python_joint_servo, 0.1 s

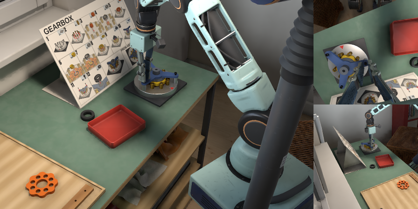R joints -19 39 -34 92 26 56 142, 562 -42 99, 0 1 -100, -25 97 1, 15. Torso joints 272. Base. Camera -346 660 903, 59 -50 -63, -62 -78 4
arm.servo_j([-0.331, 0.682, -0.589, 1.613, 0.445, 0.981, 2.478])
arm.gripper.move(0.015)
torso.move(0.272)
base.move(0.000, 0.000, 0.000)

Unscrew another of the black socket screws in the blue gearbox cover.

arm.servo_j([-0.327, 0.691, -0.585, 1.612, 0.450, 0.973, 2.474])
